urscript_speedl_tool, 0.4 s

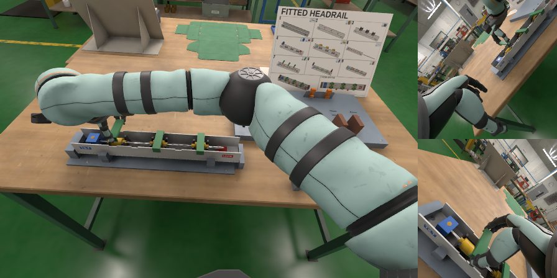R -224 386 354, 1 100 0, 3 0 100, 58, tips 13 5 105, 20 75 105, 5 75 105. L -429 332 152, 0 100 0, -13 0 -99, 48, tips 13 2 104, 12 -80 105, 5 -36 62. Base. Head -18 42. Camera 464, 4 76 65, 100 -5 0

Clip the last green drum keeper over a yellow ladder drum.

speedl(in_tool([0.023, -0.008, 0.028, 0.00, 0.00, 0.01]), a=5) # right
rq_move(119) # right
set_thumb([0.000, 0.000, 0.000]) # right
set_index([0.000, 0.000, 0.000]) # right
set_middle([0.000, 0.000, 0.000]) # right
speedl(in_tool([0.001, 0.000, 0.000, 0.00, 0.00, 0.00]), a=5) # left
rq_move(105) # left
set_thumb([0.000, 0.000, 0.000]) # left
set_index([0.000, 0.000, 0.000]) # left
set_middle([0.000, 0.000, 0.000]) # left
set_base([0.000, 0.000, 0.000])
set_head([0.00, 0.00])
